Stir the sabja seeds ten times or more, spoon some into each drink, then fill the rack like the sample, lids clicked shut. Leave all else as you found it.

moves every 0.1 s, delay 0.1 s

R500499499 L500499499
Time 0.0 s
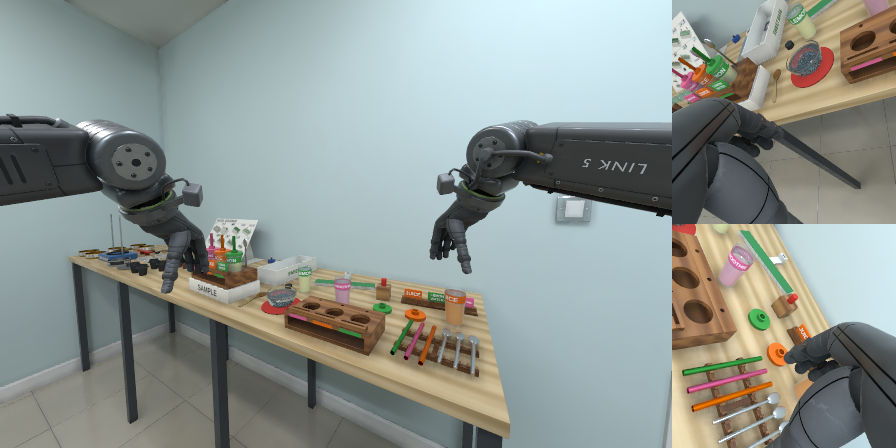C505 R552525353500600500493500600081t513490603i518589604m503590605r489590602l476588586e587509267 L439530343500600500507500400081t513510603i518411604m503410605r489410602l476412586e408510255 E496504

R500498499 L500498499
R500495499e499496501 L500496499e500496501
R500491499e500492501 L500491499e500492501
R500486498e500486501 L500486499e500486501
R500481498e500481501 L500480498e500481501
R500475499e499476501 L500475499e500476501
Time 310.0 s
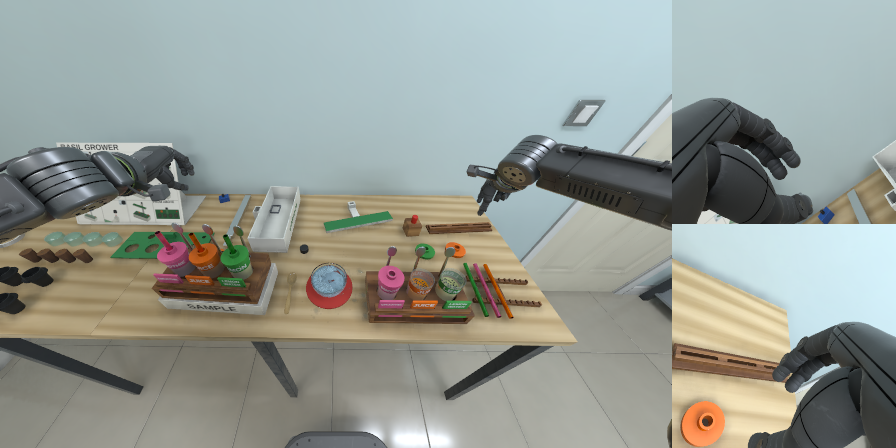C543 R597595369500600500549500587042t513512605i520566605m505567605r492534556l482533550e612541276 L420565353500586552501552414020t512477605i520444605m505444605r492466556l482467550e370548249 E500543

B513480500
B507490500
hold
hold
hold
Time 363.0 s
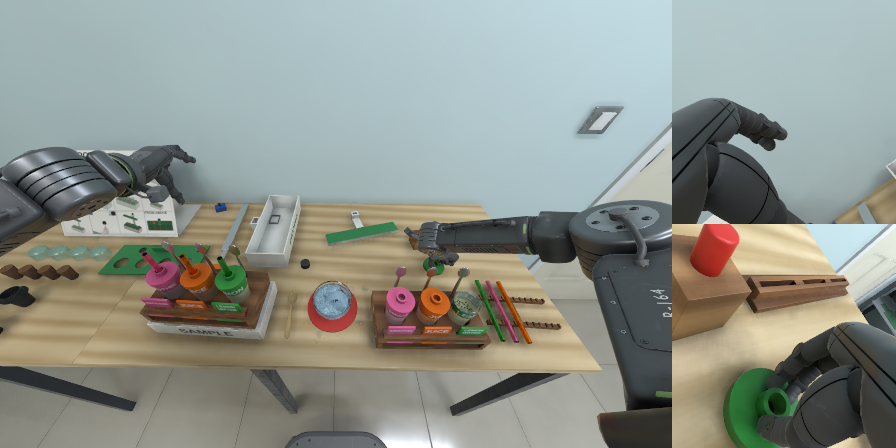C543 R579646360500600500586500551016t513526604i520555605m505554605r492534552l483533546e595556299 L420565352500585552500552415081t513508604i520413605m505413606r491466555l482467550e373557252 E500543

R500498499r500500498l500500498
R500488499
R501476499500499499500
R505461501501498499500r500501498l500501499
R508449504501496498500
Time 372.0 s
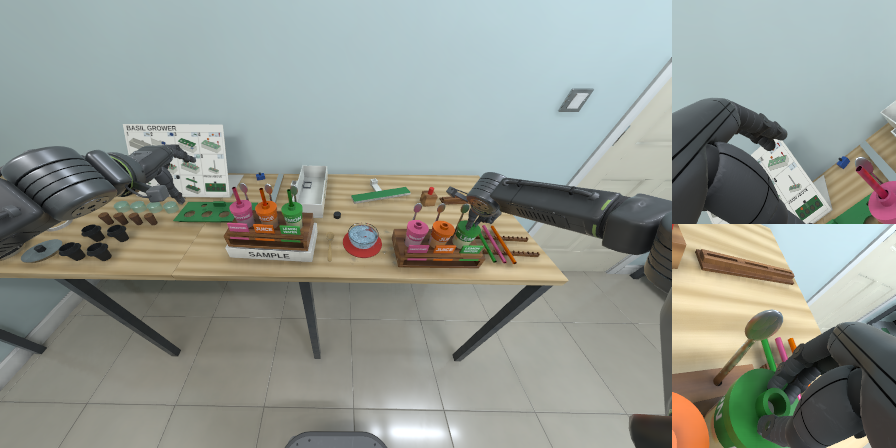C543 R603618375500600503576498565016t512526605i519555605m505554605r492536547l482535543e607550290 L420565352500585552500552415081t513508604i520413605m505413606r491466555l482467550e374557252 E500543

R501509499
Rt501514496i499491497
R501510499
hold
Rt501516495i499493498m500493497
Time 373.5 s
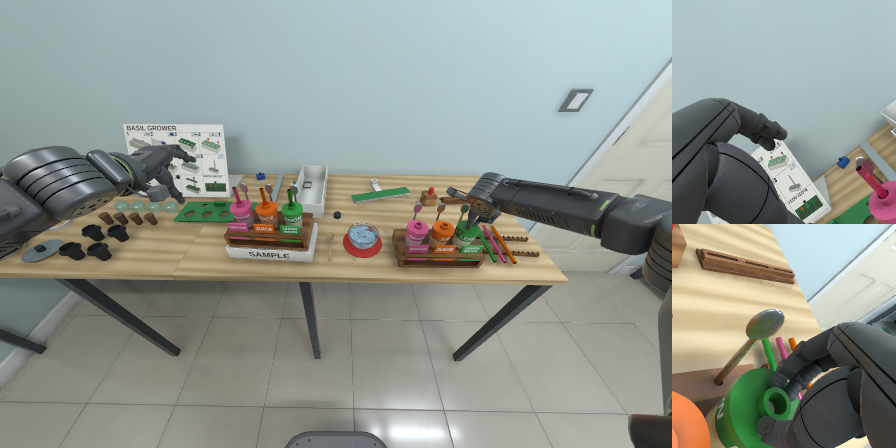C543 R603618375500600503576498565022t513524603i520559605m505558605r492536547l482535543e607550290 L420565353500585552500552415081t513508604i520413605m505413606r491466555l482467550e374557253 E500543

R500494498t500487501i500508500m500509501r500498504l500498505
R500491498t500489500i500501500m500506500r500499505l500499502
R500490498t500496500i500497500m500501500l500500501
Rt500503500m500497500r500501503l501500501
Rt500505500r500500502
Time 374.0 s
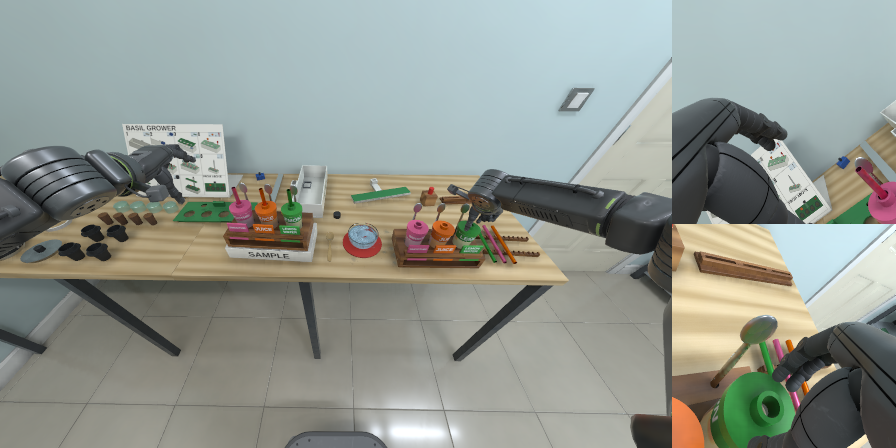C543 R603616375500600503576498565043t513510604i520565605m505567605r492534553l481533547e607549289 L420564352499585552500552415081t513508604i520413605m505413606r491466555l482467550e373557252 E500543

Ri500499500
Rl500500501
Rl500500501
Rl500500501 E491500
Rl500500502 E469500
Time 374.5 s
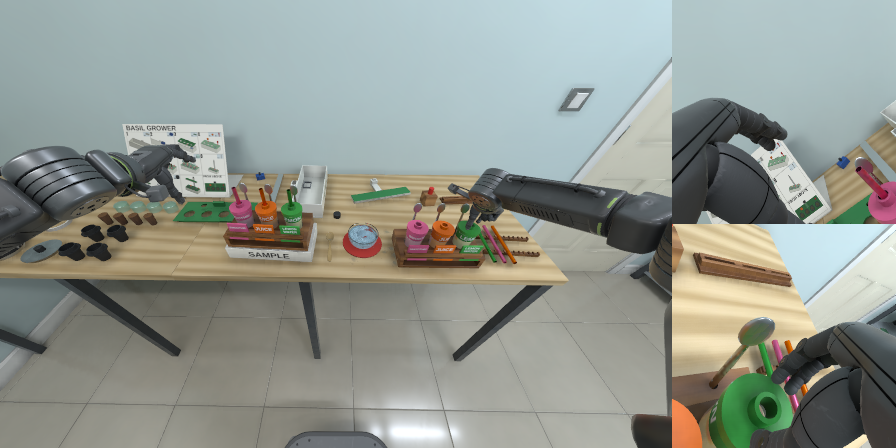C543 R603616375500600503576498565037t513515604i520564605m505564606r492534555l482533548e607549289 L420565352499585552500552415081t513508604i520413605m505413606r491466555l482467550e373557252 E500543

E442500
E424500
E427500
E450500
hold
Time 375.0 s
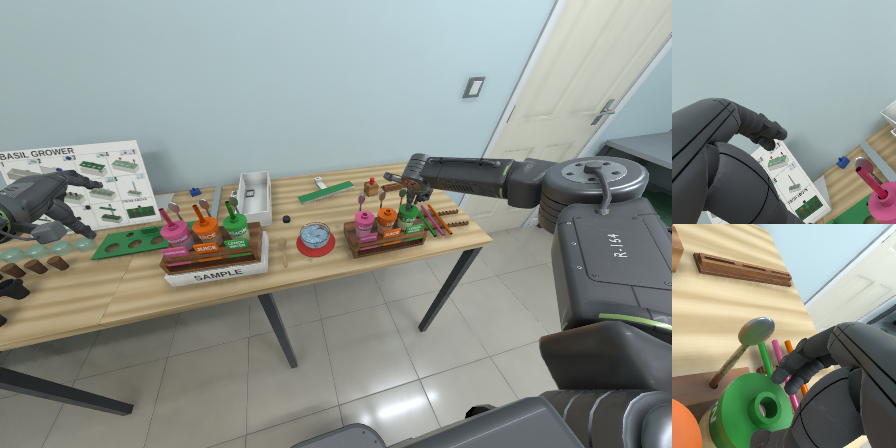C543 R552616400499600503552498585037t513515604i520564605m505564606r492534555l482533550e583549319 L386565321483585549527552419081t513508604i520413605m505413606r491466555l482467550e373557211 E482543

hold
hold
hold
hold
hold
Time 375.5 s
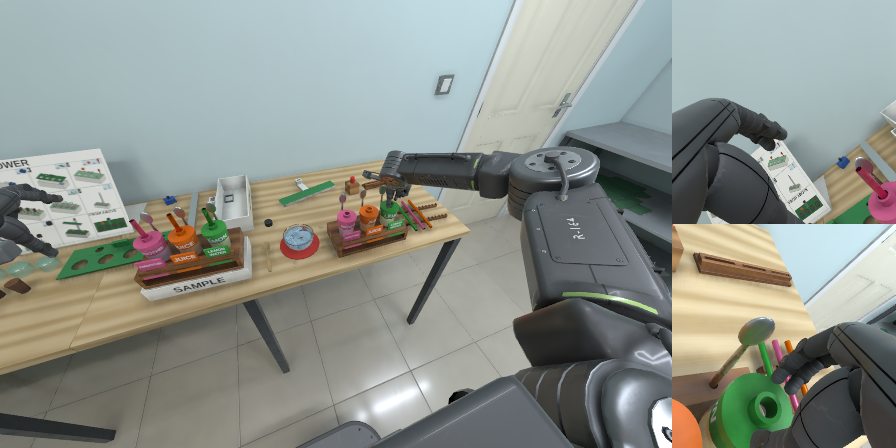C543 R546616401499600503549498587037t513515604i520564605m505564606r492534555l482533550e580549322 L383565317482585549530552420081t513508604i520413605m505413606r491466555l482467550e374557207 E480543

R500488499t500503500i500497500m500496500
R500475499499501499500t500505500i500495500m500494500
R500460499498503498500i500495500m500494500
R500451499497504497500t500504500i500495500m500494500e492479501
R500451499496505497500t500503500i500495500
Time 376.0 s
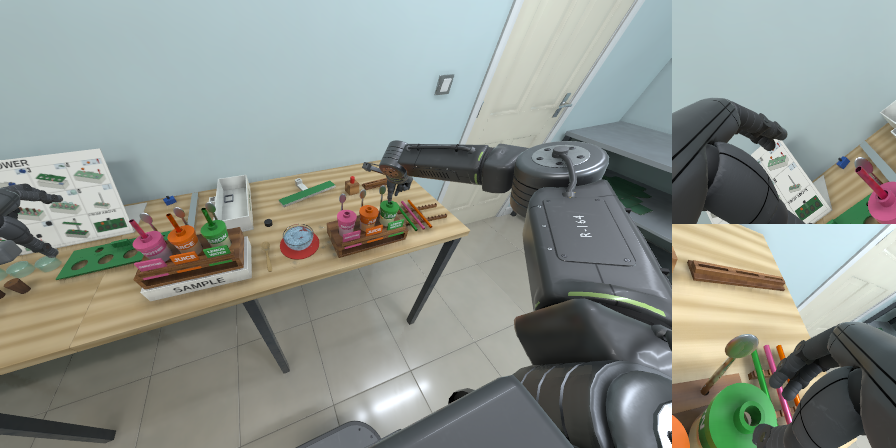C543 R546608401500600502550499586027t513519604i520559605m505558606r492534555l482533550e581547322 L383565317482585549530552420081t513508604i520413605m505413606r491466555l482467550e373557206 E480543

R500456500497505497500t500504500
R500471499t500499500i500499500
R500484499499502499500t500505499i500497499m500497499l500500499
Rt500501500i500499500m501500500l501500500
Rt500503500i500498500m500499500
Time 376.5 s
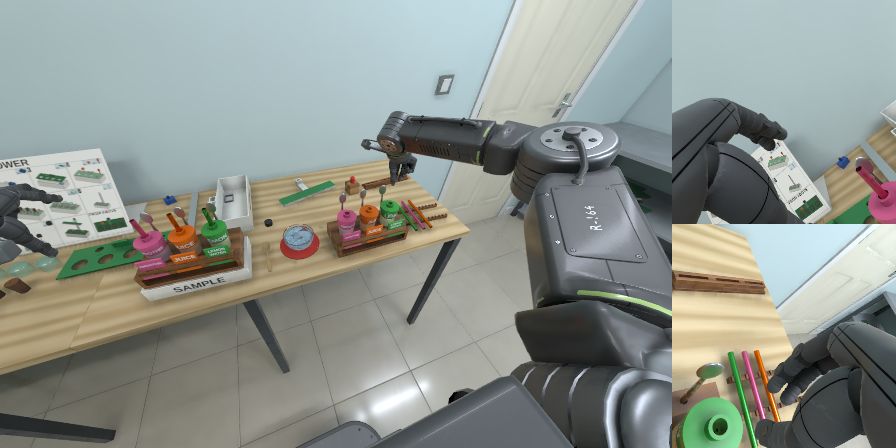C543 R546595401503600498555500584018t513523604i520554605m505554605r492534555l482533550e578540322 L383565317482585549530552420081t513508604i520413605m505413606r491466555l482467550e374557207 E480543

Rt500507499i499497500m500497499r500500499l500500499
Rt500500501i500501500m500501500r500500501l499500500
B503502500
Rl500500501 B513507500
Rt500499500 B526515499
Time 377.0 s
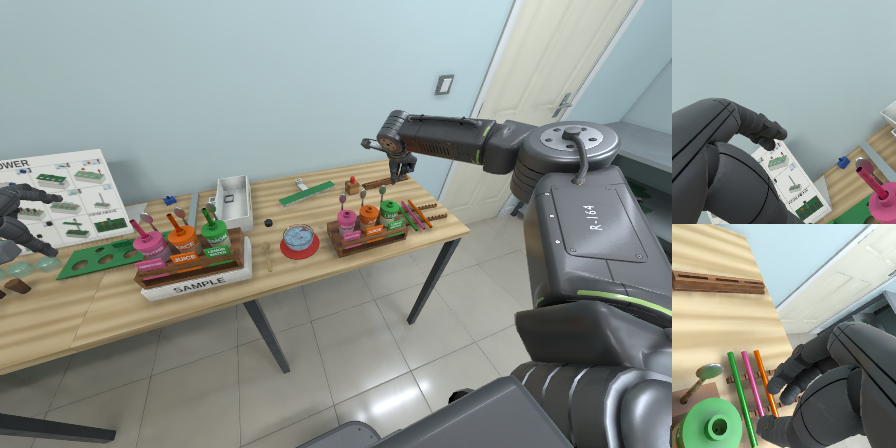C543 R546594402503600498555500584018t513524605i520554605m505555605r492534556l482533550e577540323 L382564317481585549530552420081t513508604i520413605m505413606r491466555l482467550e372557208 E480543

B537520499
B540522499
B537520500
B527516500
B513508500
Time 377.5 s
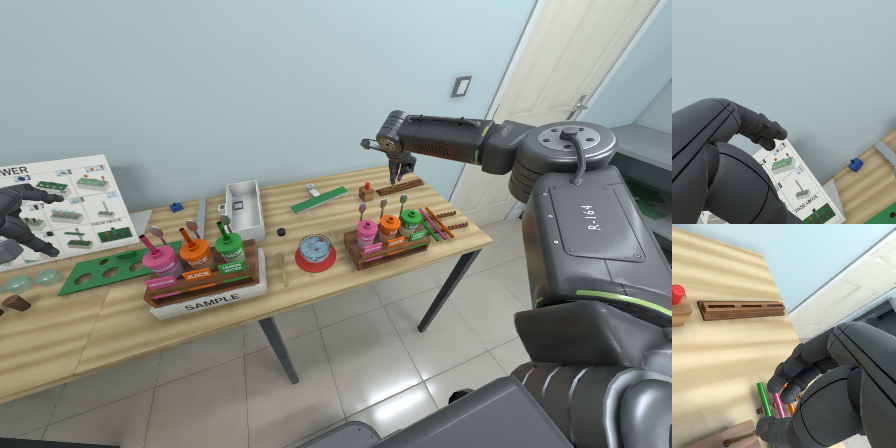C544 R547595401504600497555500584018t513524605i520554605m505555605r492534556l482533550e580540320 L383566316482586548530551420081t513508604i520413605m505413606r491466555l482467550e376556204 E480543

hold
hold
hold
hold
hold
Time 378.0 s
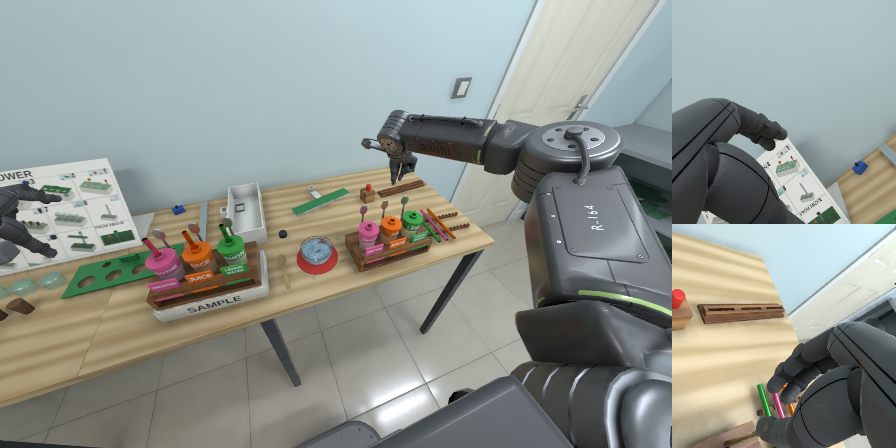C543 R546594402503600498555500584018t513524605i520554605m505555605r492534556l482533550e577540323 L382564317481585549530552420081t513508604i520413605m505413606r491466555l482467550e373557207 E480543

hold
hold
hold
hold
hold
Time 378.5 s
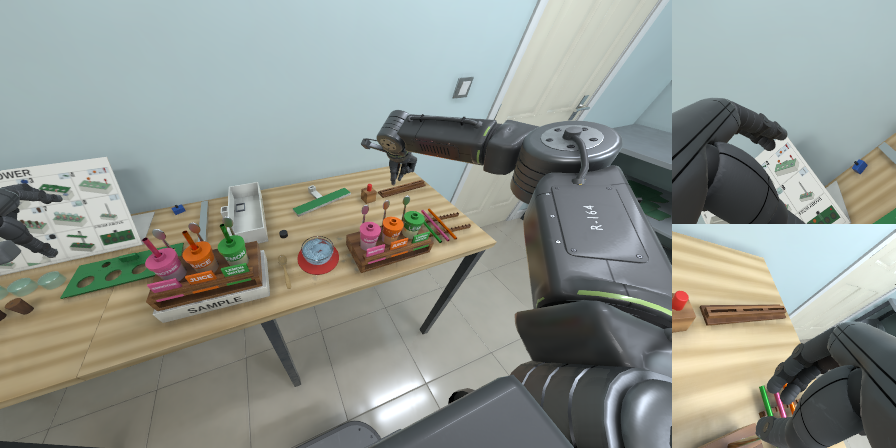C543 R546594401503600498555500584018t513524605i520554605m505555605r492534556l482533550e578540322 L383564317481585549530552420081t513508604i520413605m505413606r491466555l482467550e373557207 E480543

hold
hold
hold
R509497506500505500500
R518495514500511500500
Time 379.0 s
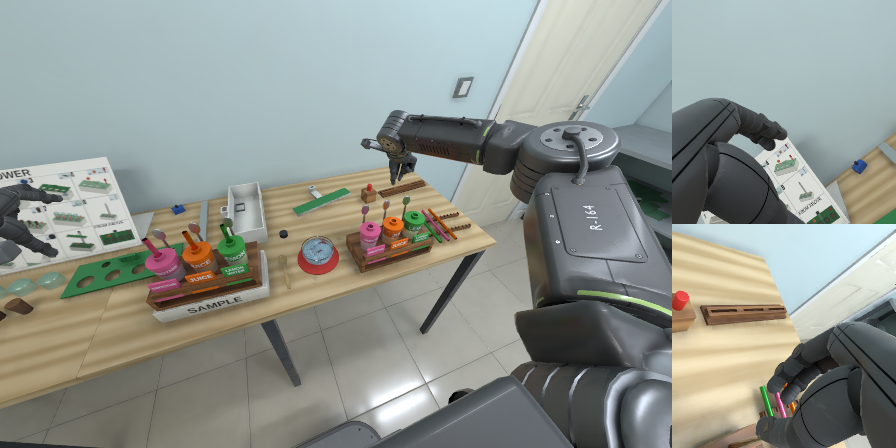C543 R546594401503600498555500584018t513524605i520554605m505555605r492534556l482533550e578540322 L383565317482585549530552420081t513508604i520413605m505413606r491466555l482467550e374557206 E480543

R527494524500517500500
R533494529500521500500
R538499526501523500500
R542506519501523500500
R543520505501521500500
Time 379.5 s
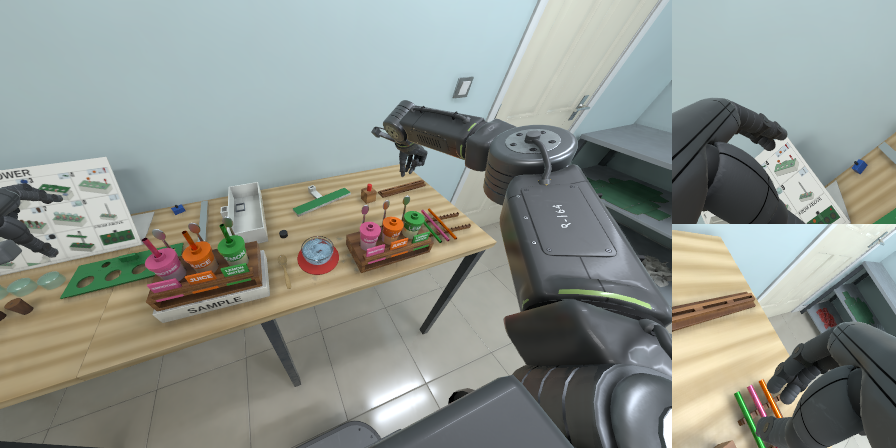C543 R557593411502600497574501568018t513524605i520554605m505555605r492534556l482533550e570543325 L383565317482585548530552420081t513508604i520413605m505413606r491466555l482467550e374557206 E480543

R544533492501519500500
R543543480500517499500e522516494
R541547474500515499500e528513491
R539549471500513500500
R538549470500513500500
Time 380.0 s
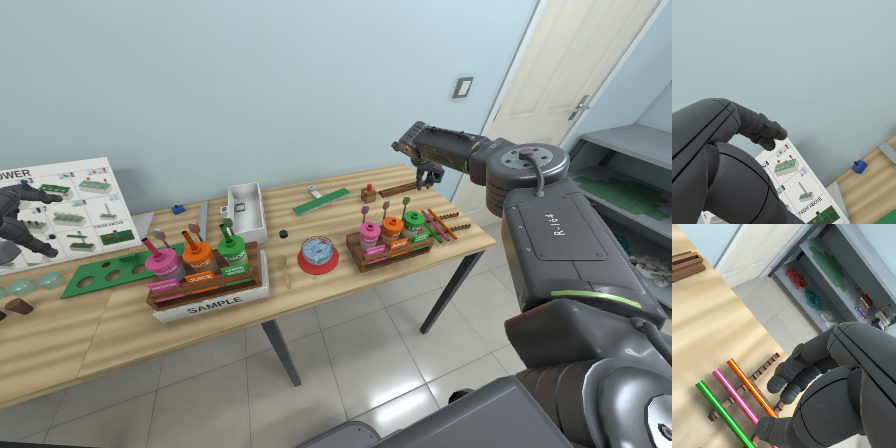C543 R574607407502600497588500548018t513524605i520554605m505555605r492534556l482533550e573549325 L383564317482585549530552420081t513508604i520413605m505413606r491466555l482467550e373557206 E480543

R537549470500513500500
R536547471500512500500
R533543474500511500500
R527536478500509500500
R518523485500506500500
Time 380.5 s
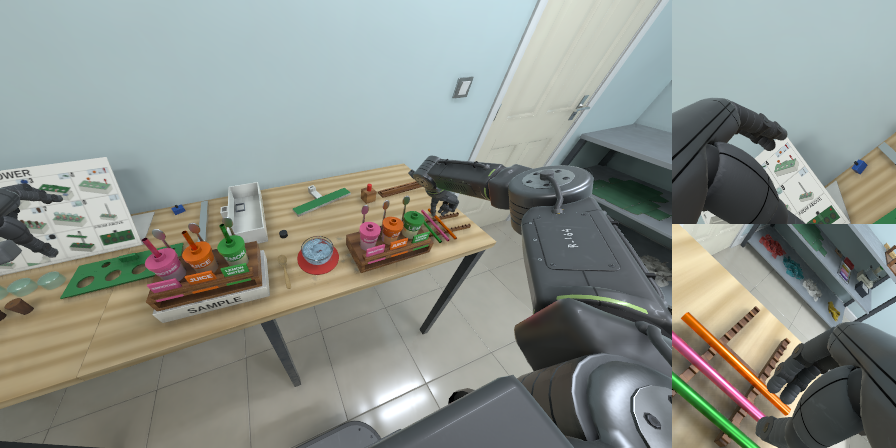C543 R588626397501600497595500532018t513524605i520554605m505555605r492534556l482533550e584556321 L383564317482585549530552420081t513508604i520413605m505413606r491466555l482467550e373557206 E480543

hold
hold
hold
hold
R507510497
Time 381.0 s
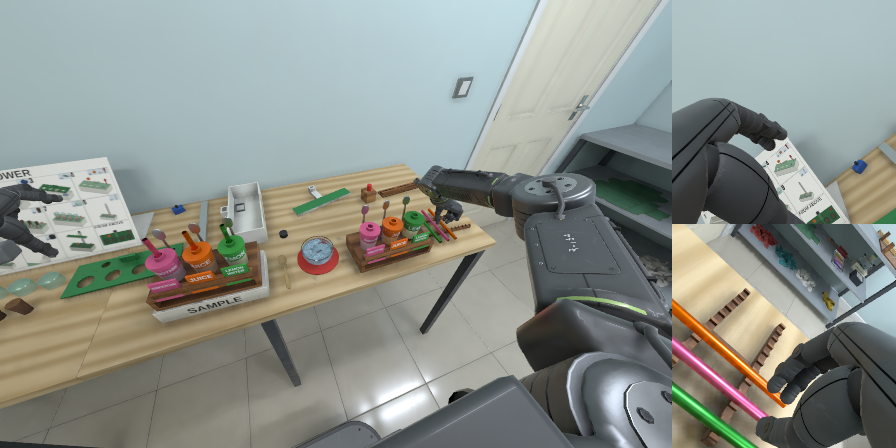C543 R591631394501600497596500529018t513524605i520554605m505555605r492534556l482533550e586558320 L383565317482585549530552420081t513508604i520413605m505413606r491466555l482467550e373557207 E480543

R513521495500501500500
R517529494e496513501
R516530494
R511527496
R506522497
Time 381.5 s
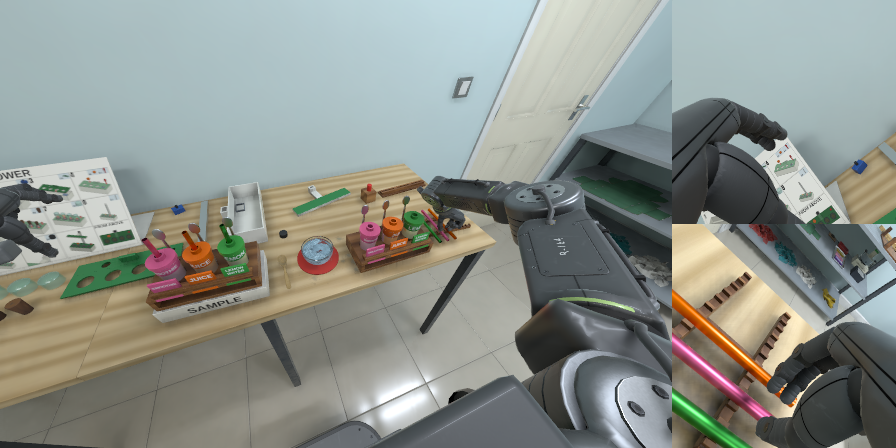C543 R596640393501600497596500528018t513524605i520554605m505555605r492534556l482533550e585562320 L383564317481585549530552420081t513508604i520413605m505413606r491466555l482467550e373557207 E480543

R502514498
R501507498
hold
hold
hold
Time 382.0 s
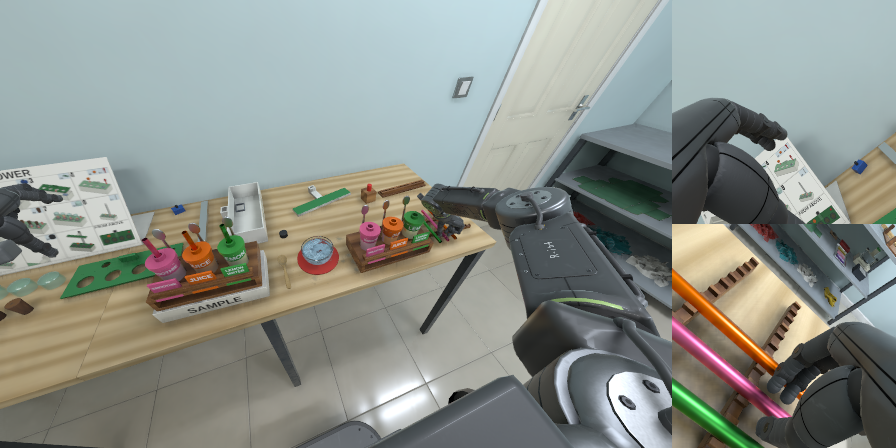C543 R597645392501600497596500528018t513524605i520554605m505555605r492534556l482533550e584565320 L383564317482585549530552420081t513508604i520413605m505413606r491466555l482467550e373557207 E480543

R500501499
R499503499t500504500i500498500m500497500
R499503499t500506500i500495500m500495500
Rt500506500m500495500
Rt500506500i500495500m500495500
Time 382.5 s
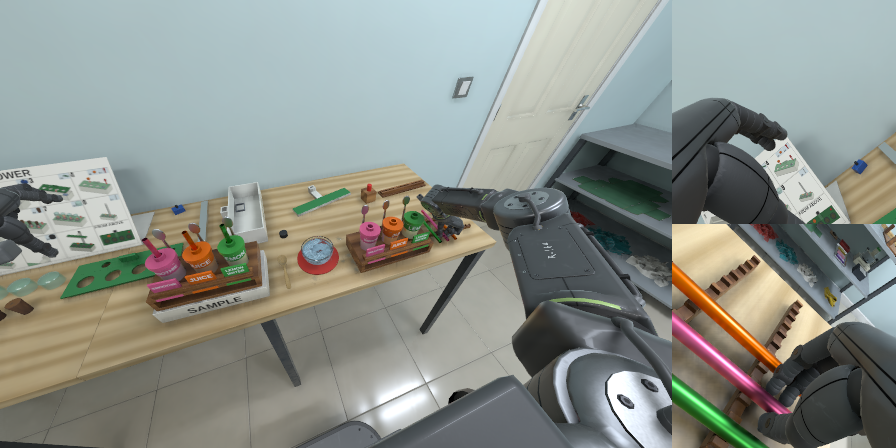C543 R597645392501600497596500528011t513528605i520551605m505551605r492534556l482533550e583566320 L383564317482585549530552420081t513508604i520413605m505413606r491466555l482467550e373557207 E480543

Rt500501500m500499500
Rt501509497i499496499m500496498r500500499l500500499
Rt502518493i498493497m499493496r500500497l500500498
Rt502524489i498490495m499490494l501500498
Rt502522490m499490495r500500497l501500498
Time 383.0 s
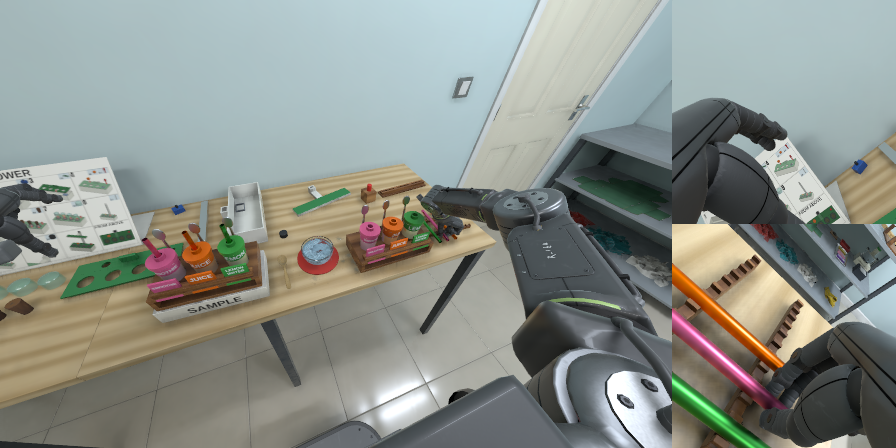C543 R597646392501600497596500528006t513530605i519549605m505549605r492534554l482533549e583566320 L383564317482585549530552420081t513508604i520413605m505413606r491466555l482467550e373557207 E480543

Rt503522490i498489496m500489495l501500498
Ri498489496r500500498l500500498
Rr500500498l500500498
hold
Rm498489495r499500498l500500498
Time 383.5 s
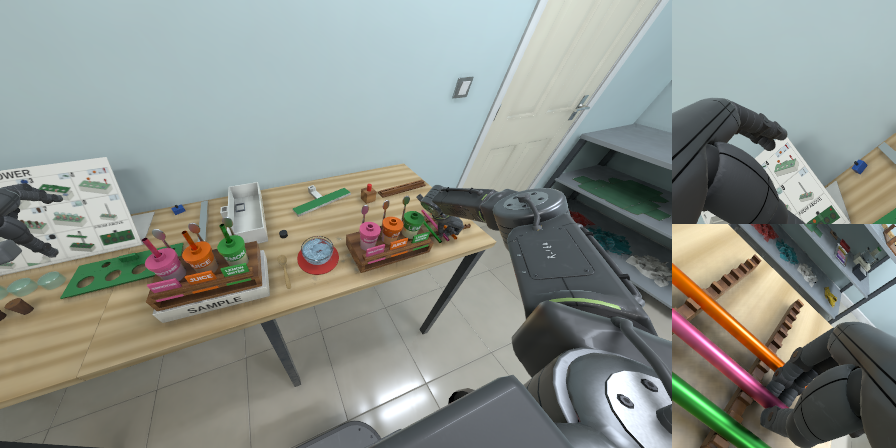C543 R597646392501600497596500528006t513531604i519549605m507549605r492534551l482533546e583566320 L383564317482585549530552420081t513508604i520413605m505413606r491466555l482467550e373557207 E480543

hold
Rr500500498l500501498
hold
R500493499
R501482499r500501499l500501499
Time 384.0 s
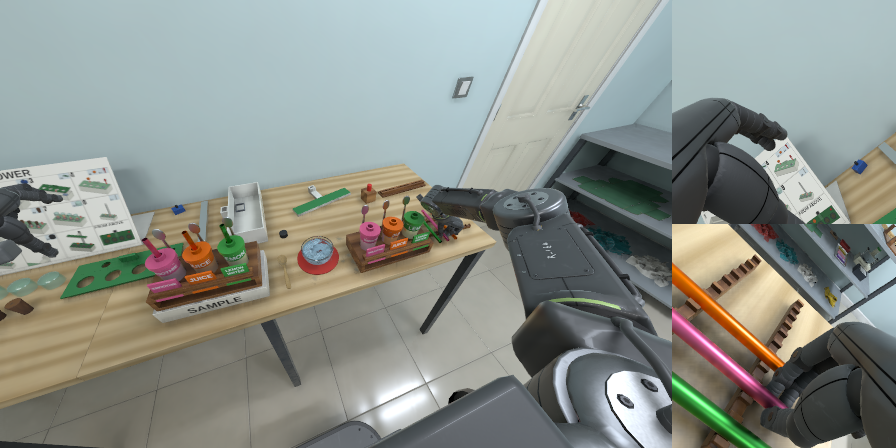C543 R597646392501600497596500528006t513531604i519549605m506549605r492534548l482534544e583566320 L383564317482585549530552420081t513508604i520413605m505413606r491466555l482467550e373557207 E480543

R500471499
R500464499
R497459501500498499500
R492454506500495497500t502522491r499501499e504476499
R486447511500491495500
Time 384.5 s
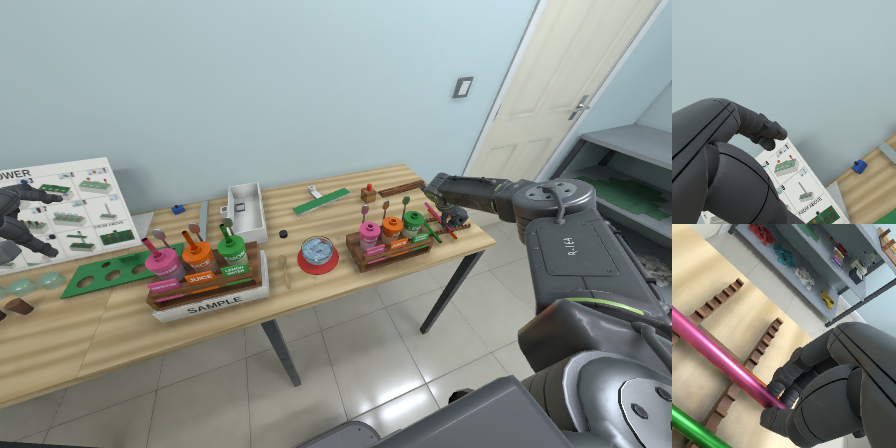C543 R596632393502600497595499530006t513531604i519549605m505549605r492535547l482535543e588558318 L383564317481585549530552420081t513508604i520413605m505413606r491466555l482467550e373557207 E480543

R480440515500488493500
R477435517500486492500
R476432518500485492500
R476431518501484492500
R476431518501484492500e487472504
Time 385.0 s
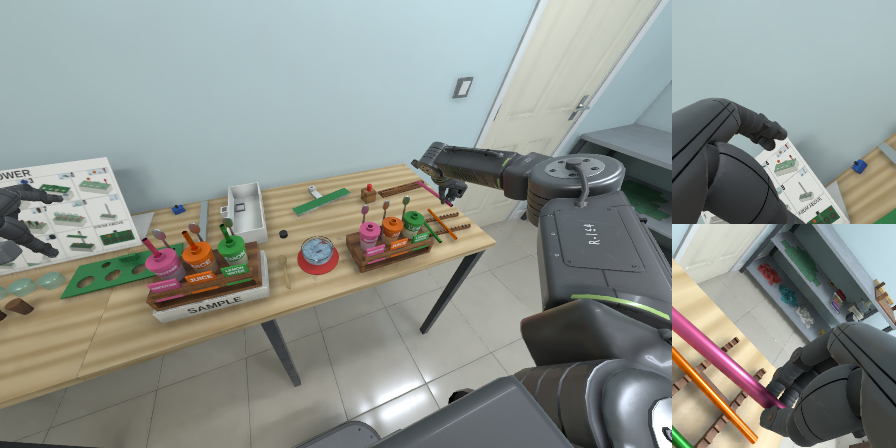C543 R589610399511599498589491545006t513531605i519549605m505549605r491535547l482535543e587550319 L383565317482585549530552420081t513508604i520413605m505413606r491466555l482467550e373557207 E480543

R476432518501484491500e483470504
R475433517501483490500e481469504
R474438514501481490500
R474447510501479489500
R474459505501478488500
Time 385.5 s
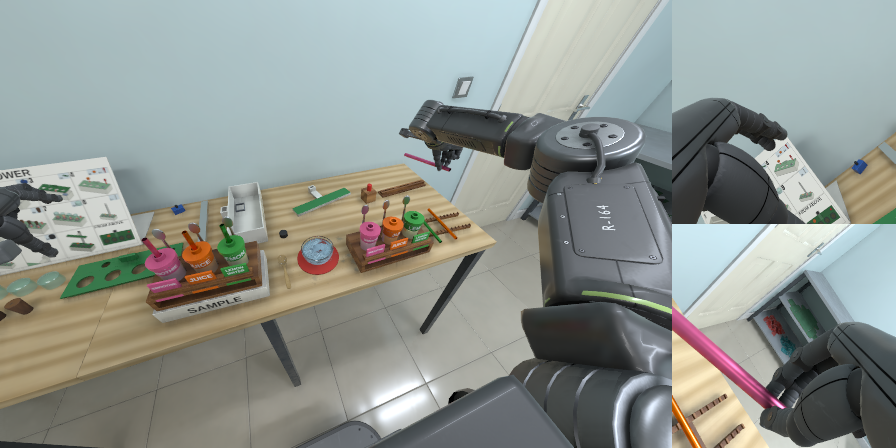C543 R579583407524597503574480564006t513531605i519549605m505549605r491535547l482535543e582538319 L383564317482585549530552420081t513508604i520413605m505413606r491466555l482467550e374557207 E480543

R476471500501478488500
R477481496501478488500
R479489493500478488500
R480494491501477488500e512494492
R480497490501477488500e513495491
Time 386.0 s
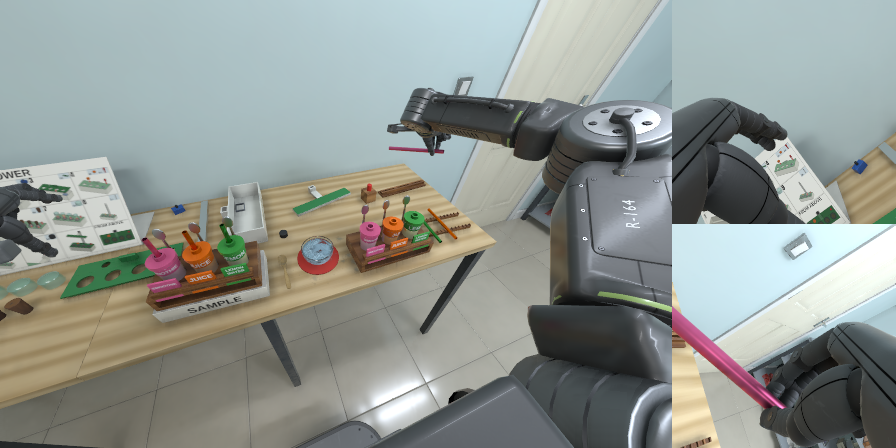C543 R570573407537592514547469583006t513531605i519549605m505549605r491535547l482535543e583533317 L383564317482585549530552420081t513508604i520413605m505413606r491466555l482467550e373557207 E480543

R480499489501477488500e513496491
R480500488500477488500
R480501488500477488500
R481500488500477489500
R481500488500478489500e514508493
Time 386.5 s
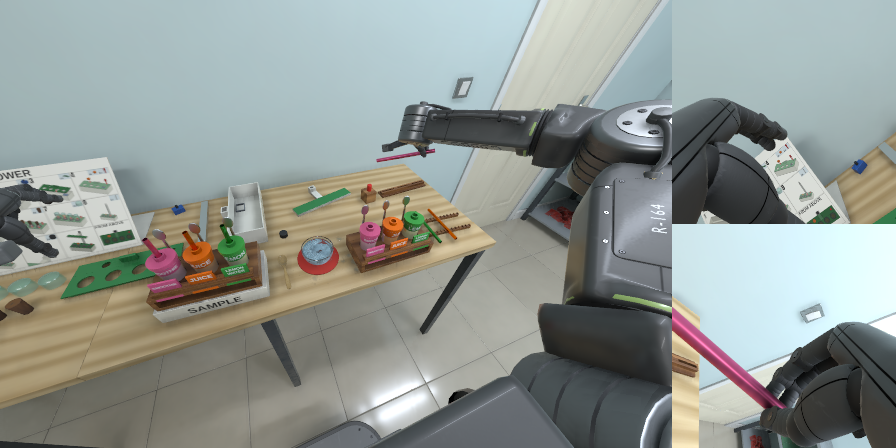C543 R562573404546584528512463592006t513531605i519549605m505549605r491535547l482535543e589532313 L383565317482585549530552420081t513508604i520413605m505413606r491466555l482467550e373557207 E480543

R481500488501478489500t501522490m499490496r500501500e514512494
R481500488501478488500e515516494
R481501489501477488500e514515494
R481500489500477488500e515517493
R482500489500477488500e513513493
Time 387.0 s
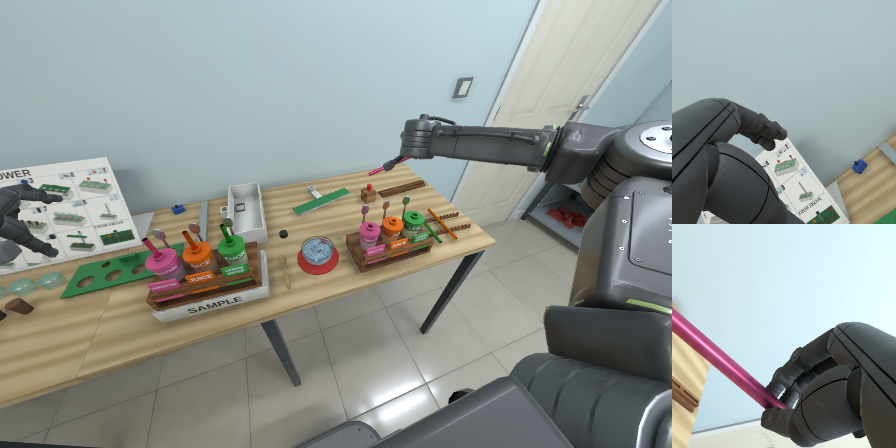C543 R554573400548576543477463590006t512531604i519549605m505549605r491536547l482535543e595536310 L383565317482585549530552420081t513508604i520413605m505413606r491466555l482467550e373557207 E480543

R482500488501477488500e511509493
R482500488501477488500
R482500488501477489500
R481500488500477489500
R482500489500477489500e508508494
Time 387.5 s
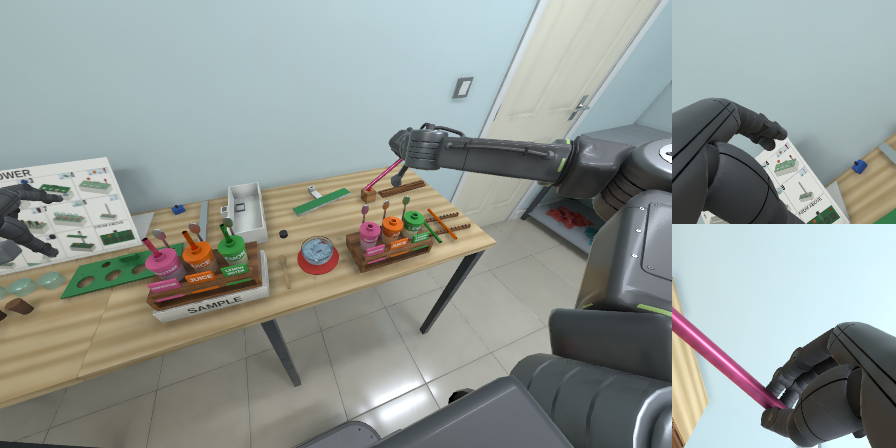C543 R546573396543567560442470576006t512531604i519549605m505549605r491536547l482535543e601540307 L383565317482585549530552420081t513508604i520413605m505413606r491466555l482467550e373557207 E480543

R482500489501477488500
R483500489501478488500
R482499489501477488500
R482499489501477488500
R482499489500477488500
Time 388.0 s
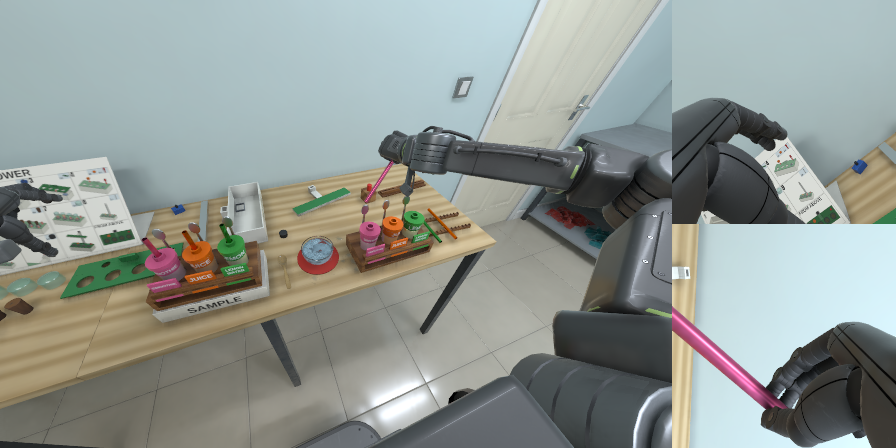C543 R539573392534561572419480555006t512531604i519549605m505549605r491536547l482535543e603542305 L383564317482585549530552420081t513508604i520413605m505413606r491466555l482467550e373557207 E480543

R483500489500477488500
R482500489500477489500e502500498
R484499490501479489500
R485499491501481490500
R489499493501485493500
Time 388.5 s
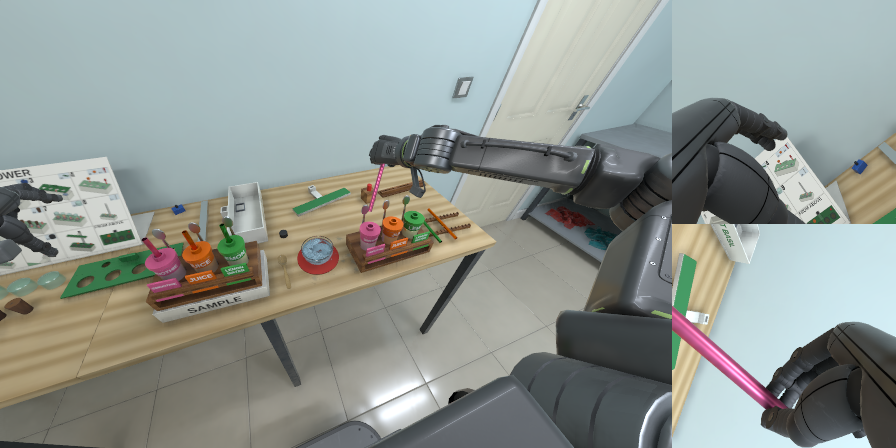C543 R531573389519555581403496525006t512531604i519549605m505549605r491536547l482535543e604541303 L383564317482585549530552420081t513508604i520413605m505413606r491466555l482467550e373557207 E480543

R493499495
hold
hold
hold
hold
